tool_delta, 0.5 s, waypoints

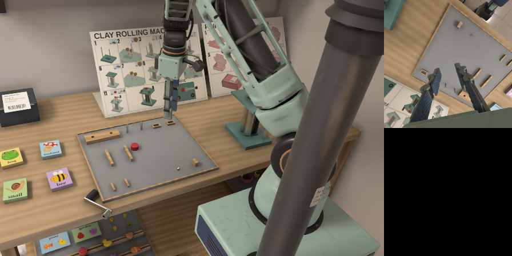R -15 554 890, 0 100 0, -25 0 -97, 40. Base. Camera 698, 5 57 82, 100 -9 0

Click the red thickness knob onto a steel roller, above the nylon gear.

R411559579500499450500 B500500500
